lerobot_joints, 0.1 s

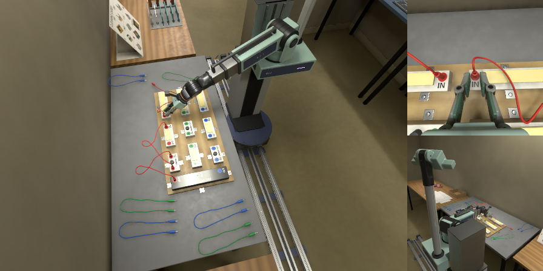R joints 72 78 57 56 -23 -36 32, 227 -696 69, 0 -72 -69, -100 0 0, 20. Torso joints 705. Base. Camera 1033 -663 1096, -50 12 -86, 22 98 0
{"j1.pos": 71.6, "j2.pos": 78.2, "j3.pos": 57.5, "j4.pos": 55.6, "j5.pos": -23.1, "j6.pos": -35.9, "j7.pos": 32.1, "grip.pos": 21, "t1.pos": 704.7, "forward.pos": 0.0, "left.pos": 0.0, "turn_left.pos": 0.0}

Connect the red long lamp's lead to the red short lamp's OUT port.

{"j1.pos": 72.1, "j2.pos": 80.1, "j3.pos": 51.8, "j4.pos": 50.0, "j5.pos": -20.0, "j6.pos": -38.8, "j7.pos": 24.8, "grip.pos": 21, "t1.pos": 704.7, "forward.pos": 0.0, "left.pos": 0.0, "turn_left.pos": 0.0}
